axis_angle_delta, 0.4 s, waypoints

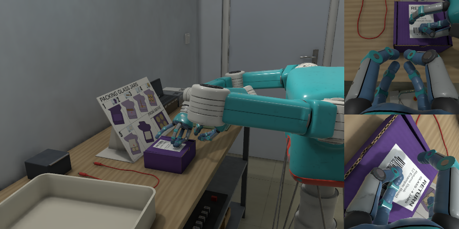R 539 0 83, 23 60 -77, 97 -11 21, 74, tips 0 -8 123, 39 0 123, 0 79 119, -5 0 123. L 424 74 164, 75 -9 -66, 39 -75 54, 14, tips 0 14 123, 14 0 123, 0 -13 123, -14 0 123. Base. Camera 224 1072 584, 27 -91 -32, -96 -28 -3

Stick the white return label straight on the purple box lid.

right position: -2.2 -0.1 0.0; rotation: -0.89 0.46 0.03 0.5; gripper: 7.2; thumb: 0.0 0.1 -0.1; index: 0.0 0.0 0.0; middle: 0.0 0.0 0.0; ring: -1.2 0.0 0.3
left position: 0.0 0.0 0.0; gripper: 1.4; thumb: 0.0 0.0 0.0; index: -0.1 0.0 0.0; middle: 0.0 0.0 0.0; ring: 0.0 0.0 0.0
base: 0.0 0.0 0.0
